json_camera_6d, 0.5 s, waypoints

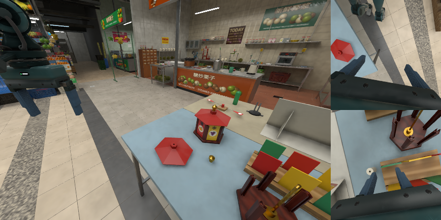R 592 222 304, -26 93 28, -65 -38 66, 52. L -311 3 314, 0 88 48, -100 2 -4, 110. Base. Camera 528, 0 -88 -48
{"right": {"position": [0.592, 0.222, 0.304], "rotation": [-0.717, 0.006, -0.697, -0.647, -0.378, 0.662], "gripper": 0.052}, "left": {"position": [-0.311, 0.003, 0.314], "rotation": [0.051, 0.476, -0.878, -0.999, 0.025, -0.044], "gripper": 0.110}, "base": [0.000, 0.000, 0.000]}

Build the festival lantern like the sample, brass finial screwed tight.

{"right": {"position": [0.644, 0.310, 0.281], "rotation": [-0.725, 0.008, -0.689, -0.641, -0.375, 0.670], "gripper": 0.052}, "left": {"position": [-0.311, 0.003, 0.314], "rotation": [0.051, 0.476, -0.878, -0.999, 0.024, -0.045], "gripper": 0.110}, "base": [0.000, 0.000, 0.000]}
